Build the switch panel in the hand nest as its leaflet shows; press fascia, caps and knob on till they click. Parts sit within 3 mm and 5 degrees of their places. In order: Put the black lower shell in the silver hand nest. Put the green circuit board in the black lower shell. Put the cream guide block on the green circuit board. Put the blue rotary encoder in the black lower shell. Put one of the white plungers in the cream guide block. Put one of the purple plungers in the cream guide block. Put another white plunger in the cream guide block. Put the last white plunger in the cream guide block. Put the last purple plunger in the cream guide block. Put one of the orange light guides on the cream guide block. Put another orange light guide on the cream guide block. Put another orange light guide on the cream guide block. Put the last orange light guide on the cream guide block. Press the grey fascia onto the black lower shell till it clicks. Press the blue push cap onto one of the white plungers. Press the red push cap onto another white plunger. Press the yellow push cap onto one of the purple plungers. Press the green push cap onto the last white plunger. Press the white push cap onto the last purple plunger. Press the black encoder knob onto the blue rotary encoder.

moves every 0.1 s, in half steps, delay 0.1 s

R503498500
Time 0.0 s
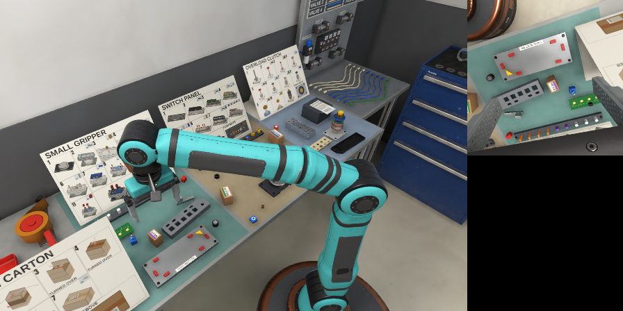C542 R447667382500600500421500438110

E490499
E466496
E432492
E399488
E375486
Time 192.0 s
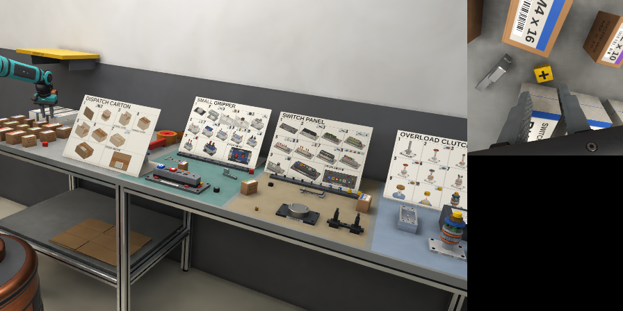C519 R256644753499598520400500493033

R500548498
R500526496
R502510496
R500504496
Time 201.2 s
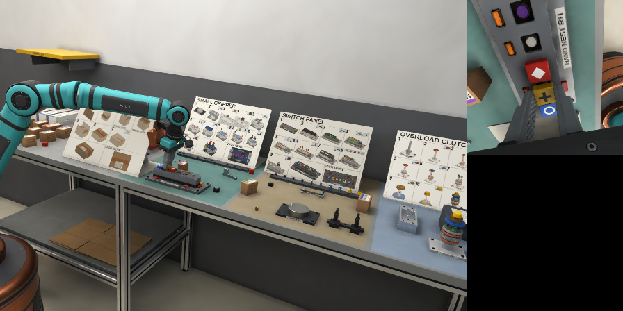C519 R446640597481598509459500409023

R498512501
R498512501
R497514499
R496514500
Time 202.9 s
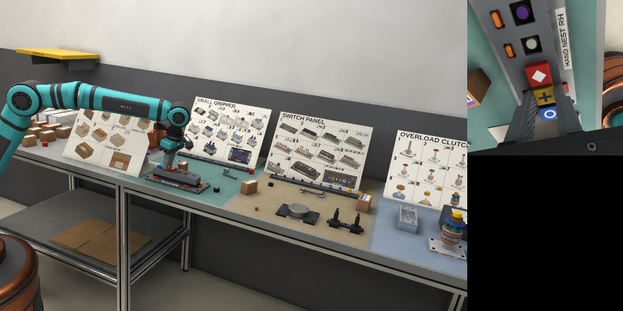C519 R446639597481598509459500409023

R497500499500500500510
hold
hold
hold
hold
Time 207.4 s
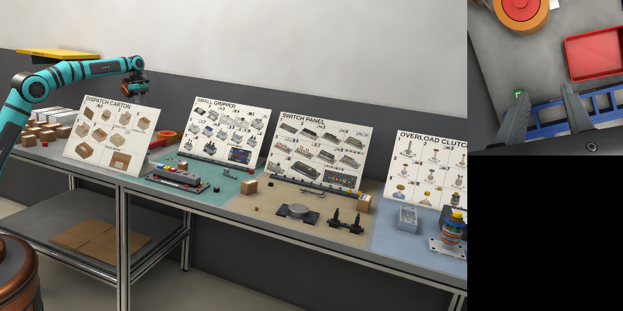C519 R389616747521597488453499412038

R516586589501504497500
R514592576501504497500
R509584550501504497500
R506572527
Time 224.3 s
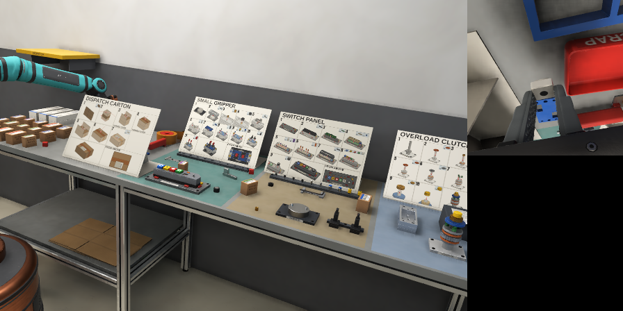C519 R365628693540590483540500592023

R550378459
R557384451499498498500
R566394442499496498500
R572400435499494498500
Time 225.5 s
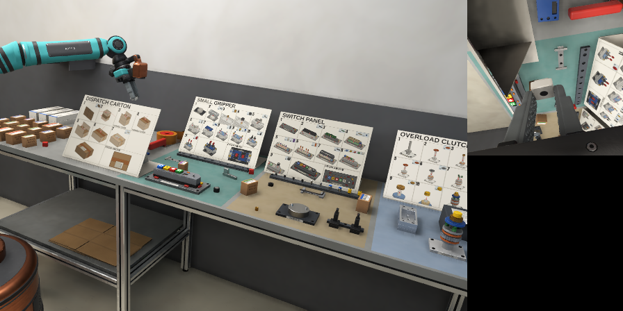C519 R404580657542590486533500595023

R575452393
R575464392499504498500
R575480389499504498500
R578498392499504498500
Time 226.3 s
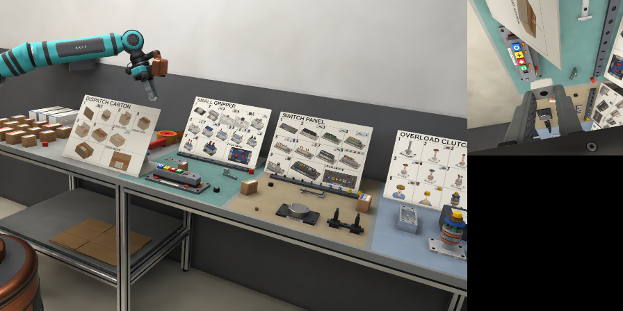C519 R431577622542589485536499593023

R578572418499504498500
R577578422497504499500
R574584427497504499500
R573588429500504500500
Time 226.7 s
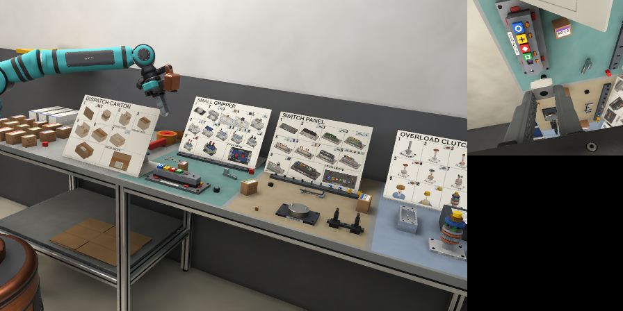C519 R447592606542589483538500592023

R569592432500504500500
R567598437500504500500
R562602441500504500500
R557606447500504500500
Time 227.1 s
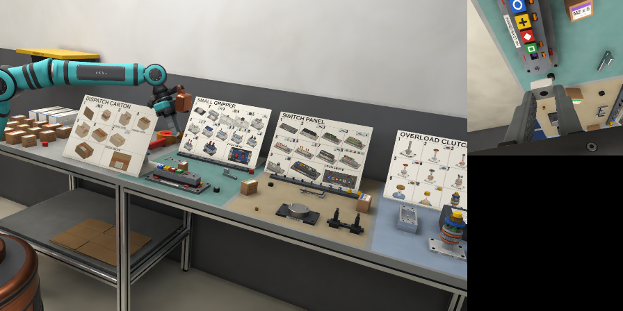C519 R458608596541589482540500592023

R550608454
R541612464501502502500
R524598476
R511580486
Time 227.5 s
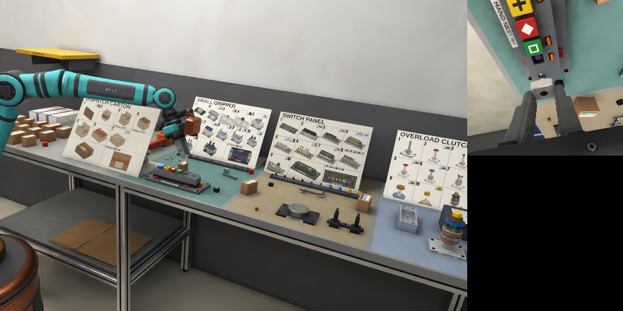C519 R467628588540590482542500591023

R500548496
R497526499
hold
hold
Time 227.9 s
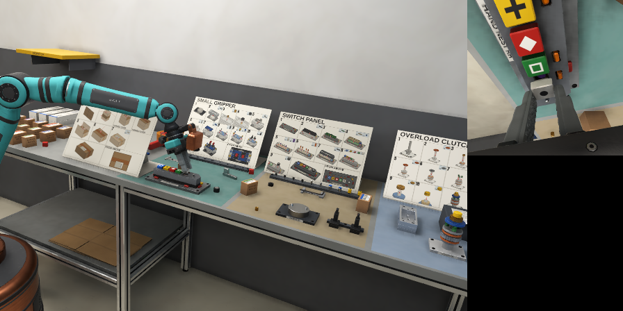C519 R468637587540590482542500591023

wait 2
R497498499
R497500499
R497506499
R497510499
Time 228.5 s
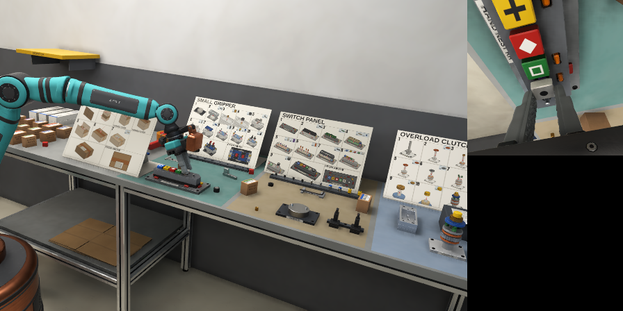C519 R468638587540590482542500591023

R499514498
R499512498
R501512497
R501514497
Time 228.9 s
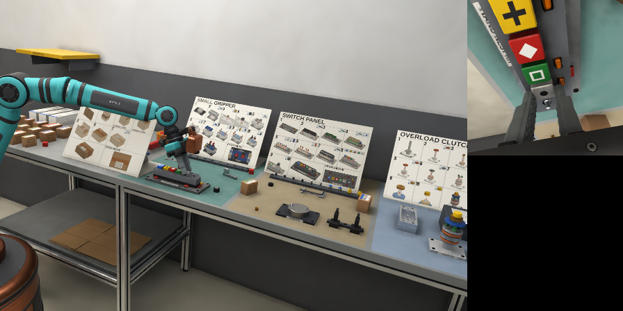C519 R468639587540590482542500591023

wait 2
R500506500
R498500501
R497496499
R497492499
R497490499
hold
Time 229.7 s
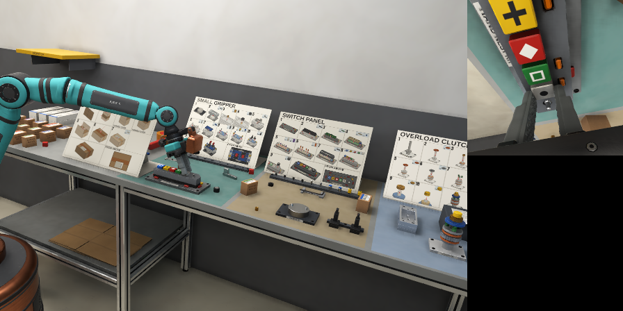C519 R468639587539590482542500591023

hold
hold
hold
R497498499
R497500499500500500510
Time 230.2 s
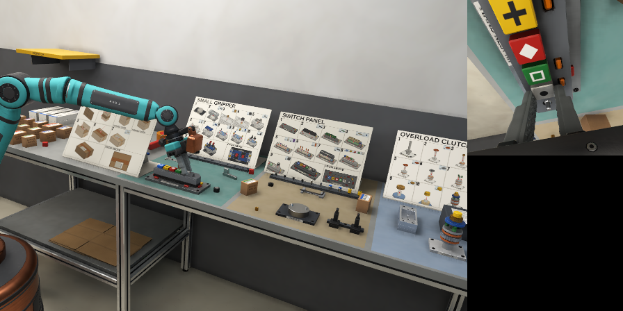C519 R468639587540590482542500591023

hold
hold
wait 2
R497488499
R500474500501500502500
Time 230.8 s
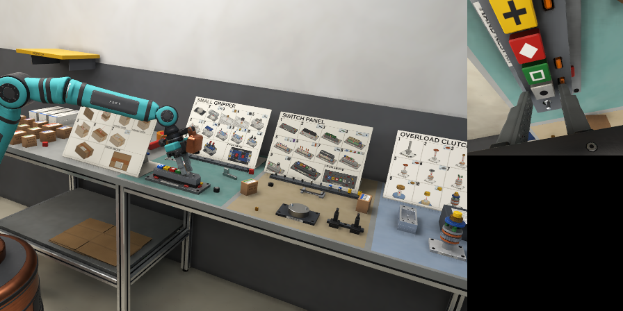C519 R468639587540590482542500591033

R505454497504500505500
R520440495508500512500
R547446487510500522500
R574462483514500531505
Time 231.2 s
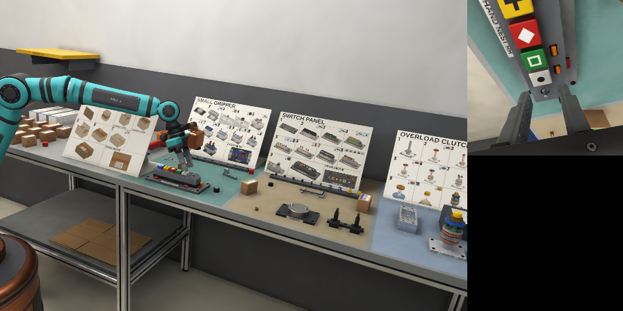C519 R470632586536592484542499591033

R589484479514500531500
R587496479513500529500
R579498481511500524500
R565506483510500522500
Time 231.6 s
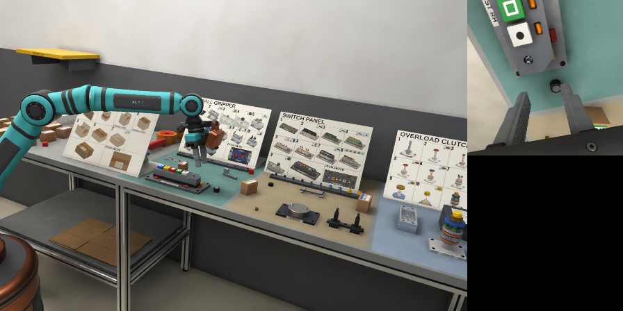C519 R487628583516598493542500591038

R553514486509500520500
R543520489509500520500
R537526490508500518500
R524540491507500515500
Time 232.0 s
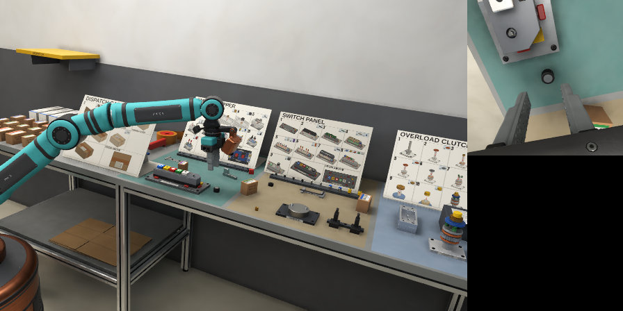C519 R496631581506600498542500591038

R513550494505500511500
R499540498
R497524499
hold
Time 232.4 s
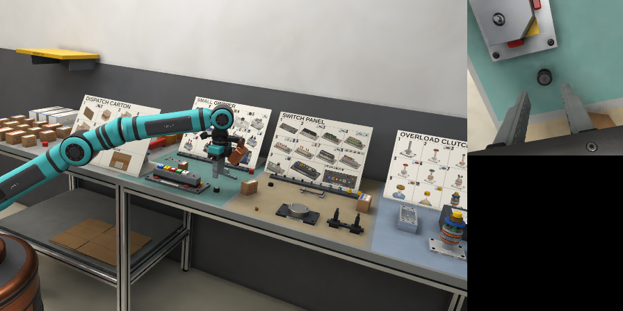C519 R498639580500600501542500591038

R497500499
hold
hold
hold
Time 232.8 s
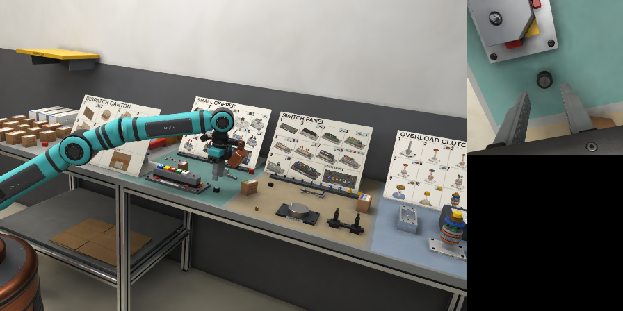C519 R499640580500600501542500591038

R497504499
R497514499
R496532500
R495544498
R495548498
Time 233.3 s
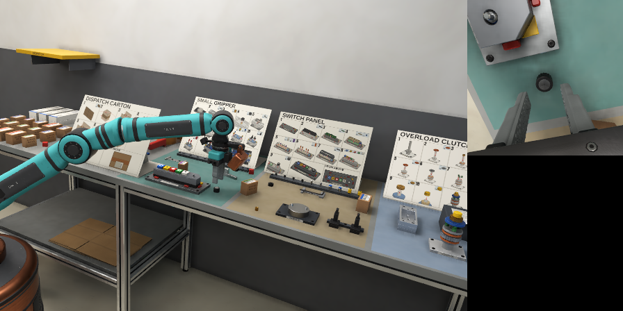C519 R498645580500600501542500591038

R497544497497500499500
R497534499
R498520501
R497506499
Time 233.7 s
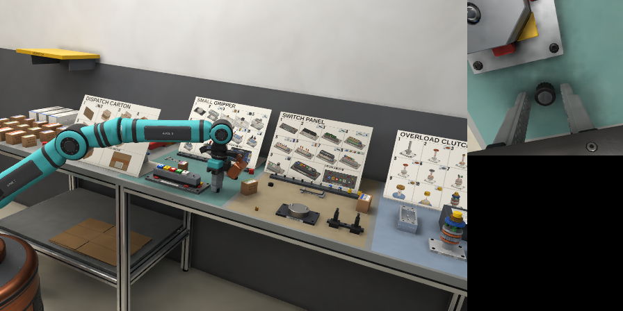C519 R498652580500600499542501591038

R497500499
hold
hold
hold
R497498499502500499462
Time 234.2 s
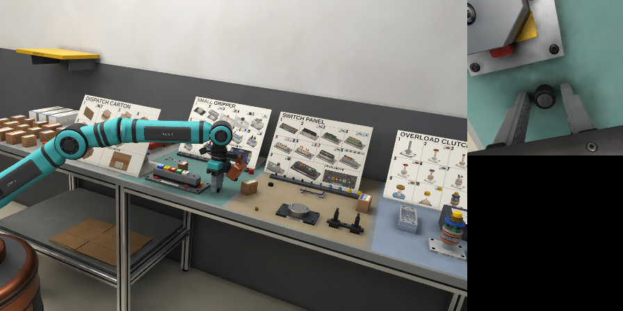C519 R498653580500600499542501591038

hold
hold
hold
hold
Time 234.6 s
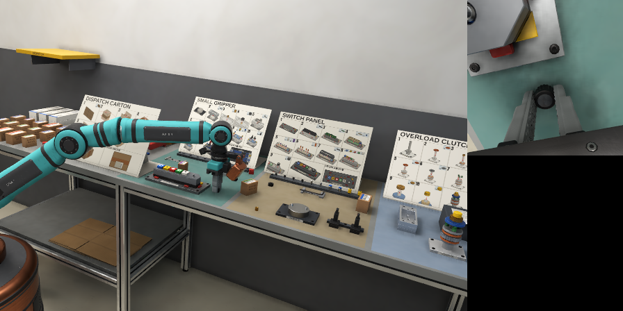C519 R498653580500600500542500591023

hold
R496486500
R496472500
R497446499
R497424499
R491400500
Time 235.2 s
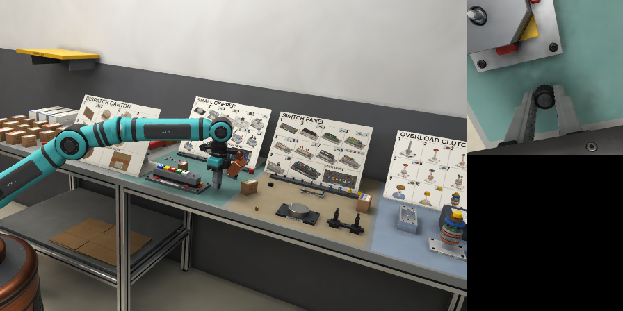C519 R498643580500600500542500591023

R481388502
R462408504
R446442507
R433468507
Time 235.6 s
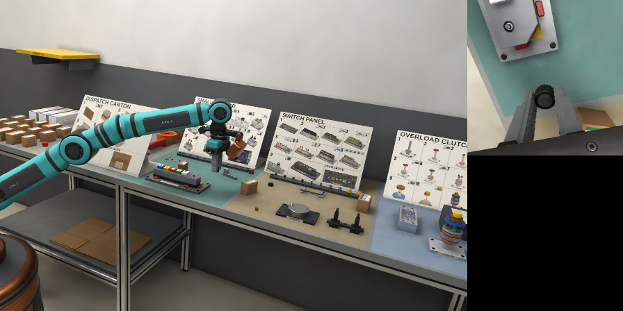C519 R494630581500600500542500591023

R426480508
R414496509
R408514511
R427534509
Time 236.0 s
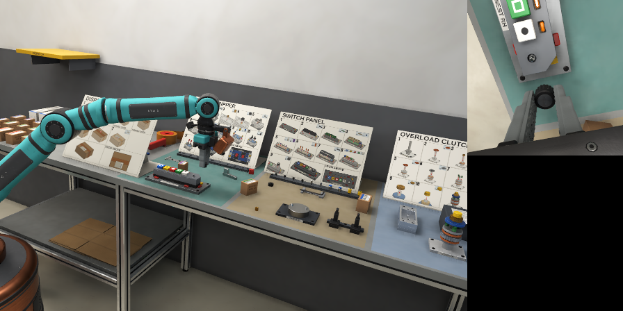C519 R480629583500600500542500591023

R460544503
R487540500
R496522500
hold
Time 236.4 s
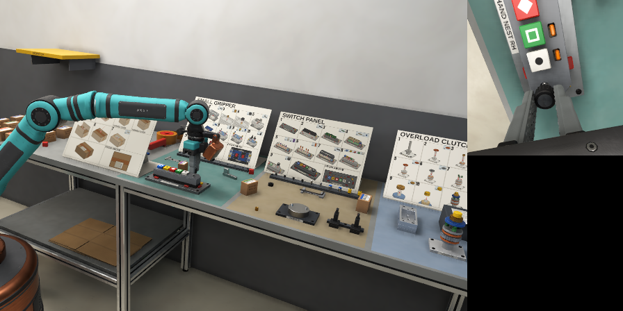C519 R475636583500600500542500591023

hold
hold
R499500498
R498502496
R498506496
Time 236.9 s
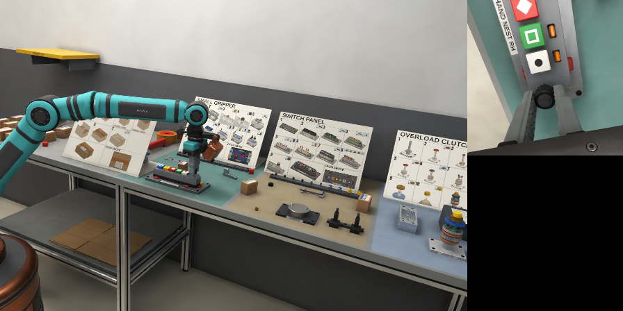C519 R475637583500600500542500591023

R497510497
R497512499
R497514499
R500516500
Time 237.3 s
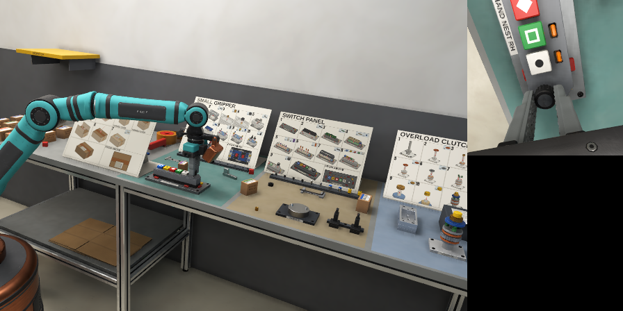C519 R475639583500600500542500591023

R497514499
R497516499
R497520499
hold
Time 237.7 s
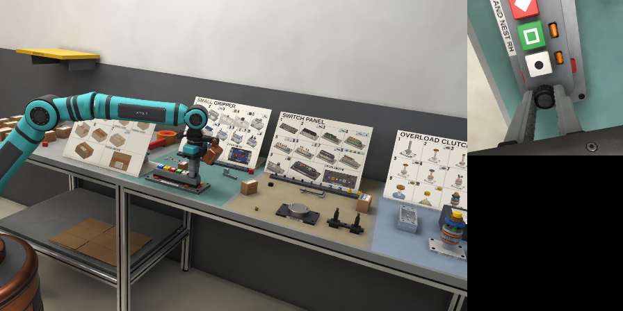C519 R475640583501600500542500591023

hold
R500510500
R500502500
R498498501
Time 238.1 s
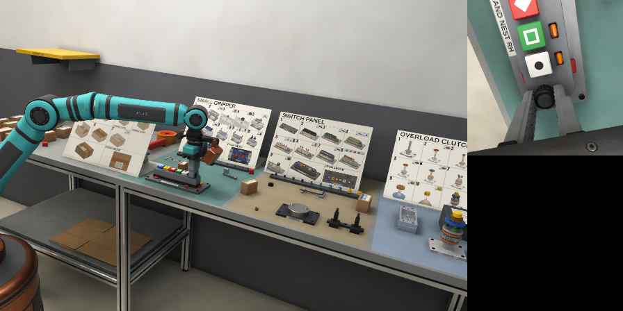C519 R475640583500600500542500591023

R497496499
hold
hold
hold
R497498499500500500511
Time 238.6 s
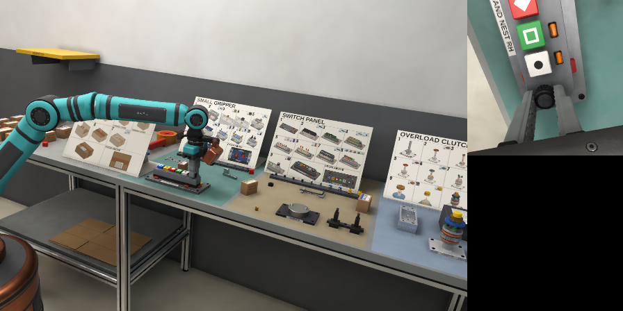C519 R475640583500600500542500591023

hold
hold
hold
R497494499
R497486499
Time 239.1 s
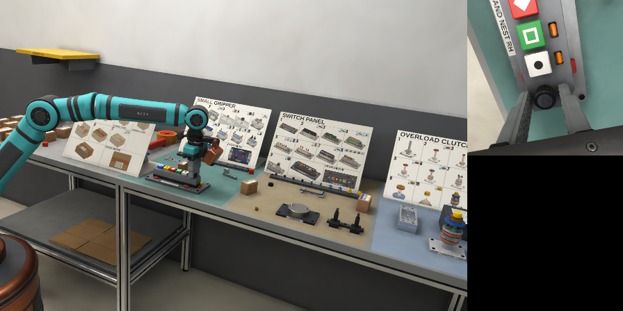C519 R475640583500600500542500591034

R497476499
R496454500
R490436502500500500540
R467426509500500500540
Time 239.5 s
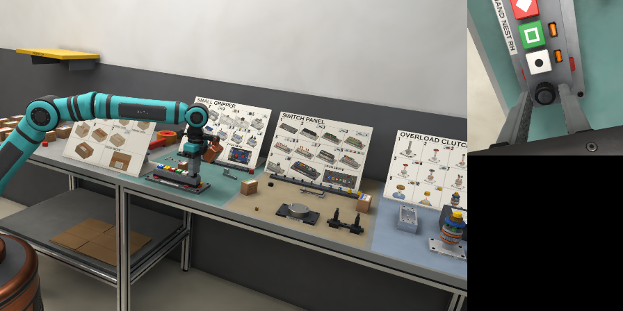C519 R475636583500600500542500591034

R445428514500500500540
R438436518500500500535
R449442515
R469462510
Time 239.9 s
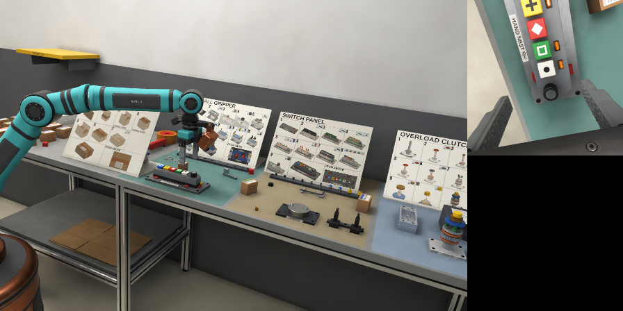C519 R467624585500600500542500591090

R482478504
R492488502
hold
hold
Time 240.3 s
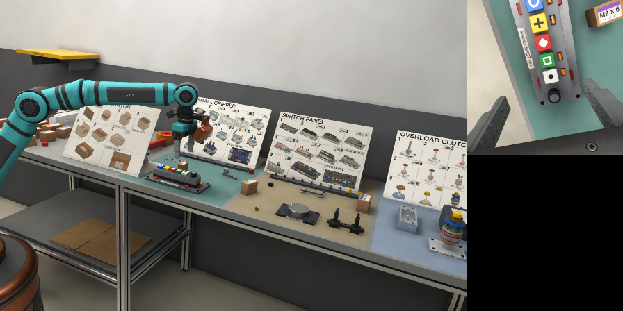C519 R464620586500600500542500591090

hold
hold
hold
hold
